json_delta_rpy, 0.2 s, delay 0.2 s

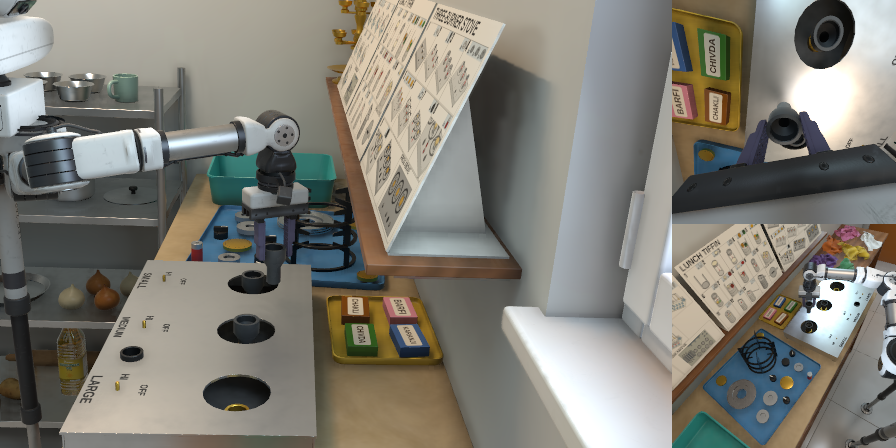R 730 -189 165, 0 0 -100, -90 -43 0, 43. Base. Camera 767 -1458 667, 5 94 -33, 100 -4 5

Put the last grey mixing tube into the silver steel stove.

{"arm": {"position": {"x": -5.9, "y": -48.8, "z": 0.3}, "grip": 0.30}}
